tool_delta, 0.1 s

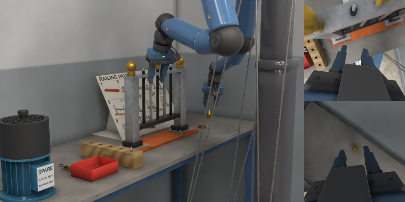R 298 405 2292, -8 87 49, 99 0 15, 44. L 15 204 1692, -16 93 34, 91 0 42, 38. Base. Camera 483, 0 17 99, 100 1 0

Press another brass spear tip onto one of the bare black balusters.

R499499500500500500500 L499500500 B500500500
